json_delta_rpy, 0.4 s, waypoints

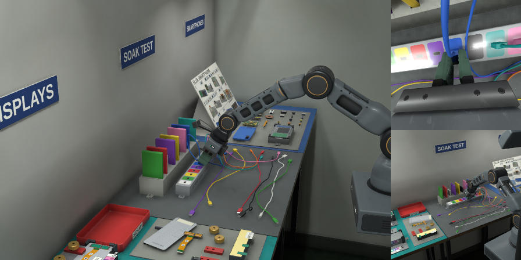R 711 -73 58, 50 -5 -87, -10 -100 0, 13. Base. Camera 374 1641 802, 20 -92 -34, -98 -21 0

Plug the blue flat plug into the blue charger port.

{"arm": {"position": {"x": -1.4, "y": 0.1, "z": 0.7}, "rotation": {"roll": 0.1, "pitch": 0.2, "yaw": 0.0}, "grip": 0.30}}
